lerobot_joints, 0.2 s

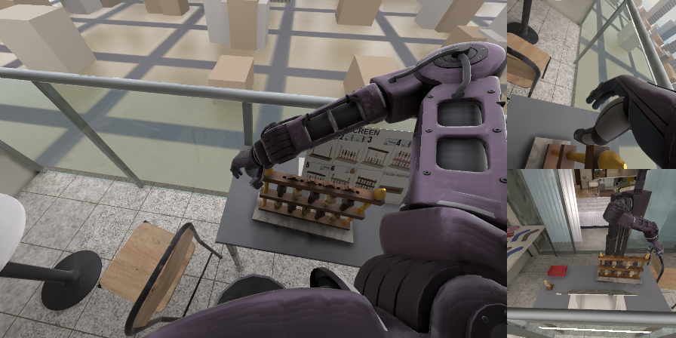R joints 107 45 -126 133 50 -46 65, 404 -73 277, -6 -5 -100, 77 63 -8, 42, tips 13 12 105, 20 67 105, 5 66 105, -8 34 55, -18 33 50. Torso joints 813. Base. Head -15 54. Camera 121 -21 724, 56 -15 -81, -25 -97 0
{"j1.pos": 107.0, "j2.pos": 45.0, "j3.pos": -125.5, "j4.pos": 132.6, "j5.pos": 50.2, "j6.pos": -46.2, "j7.pos": 65.0, "grip.pos": 52, "thumb_x.pos": 12.6, "thumb_y.pos": 12.0, "thumb_z.pos": 104.7, "index_x.pos": 19.9, "index_y.pos": 66.9, "index_z.pos": 105.2, "middle_x.pos": 4.9, "middle_y.pos": 66.4, "middle_z.pos": 105.3, "ring_x.pos": -8.4, "ring_y.pos": 33.8, "ring_z.pos": 55.3, "little_x.pos": -17.8, "little_y.pos": 33.1, "little_z.pos": 50.0, "t1.pos": 813.3, "forward.pos": 0.0, "left.pos": 0.0, "turn_left.pos": 0.0, "pan.pos": -14.6, "tilt.pos": 54.4}

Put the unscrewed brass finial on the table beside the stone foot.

{"j1.pos": 115.3, "j2.pos": 54.5, "j3.pos": -124.3, "j4.pos": 130.1, "j5.pos": 76.7, "j6.pos": -41.2, "j7.pos": 29.5, "grip.pos": 52, "thumb_x.pos": 12.7, "thumb_y.pos": 11.7, "thumb_z.pos": 104.6, "index_x.pos": 19.9, "index_y.pos": 66.9, "index_z.pos": 105.2, "middle_x.pos": 4.9, "middle_y.pos": 66.4, "middle_z.pos": 105.3, "ring_x.pos": -8.4, "ring_y.pos": 33.8, "ring_z.pos": 55.4, "little_x.pos": -17.6, "little_y.pos": 33.3, "little_z.pos": 50.2, "t1.pos": 811.8, "forward.pos": 0.0, "left.pos": 0.0, "turn_left.pos": 0.0, "pan.pos": -14.6, "tilt.pos": 54.3}
